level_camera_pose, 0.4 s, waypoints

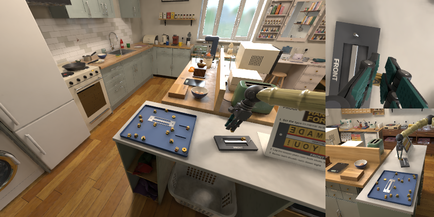R 408 533 552, -19 98 3, 15 0 99, 13. Base. Camera 1507, 0 59 81, 100 0 0
R602633388481598503515500599013 B500500500

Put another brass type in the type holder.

R611634381481598501504500600009
